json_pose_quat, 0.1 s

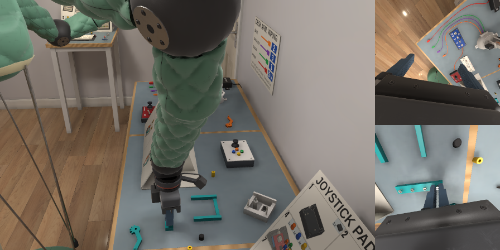R 269 -549 831, 0 0 -100, -56 -83 0, 7. L 906 236 1119, 2 1 -100, 0 -100 -1, 110. Base. Camera -167 -1056 1503, 61 62 -49, 71 -70 0
{"right": {"position": [0.269, -0.549, 0.831], "rotation": [0.002, -0.956, 0.294, 0.002], "gripper": 0.007}, "left": {"position": [0.906, 0.236, 1.119], "rotation": [0.003, -1.000, 0.001, -0.008], "gripper": 0.110}, "base": [0.000, 0.000, 0.000]}

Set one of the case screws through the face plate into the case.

{"right": {"position": [0.270, -0.549, 0.856], "rotation": [0.000, -0.956, 0.293, 0.000], "gripper": 0.000}}
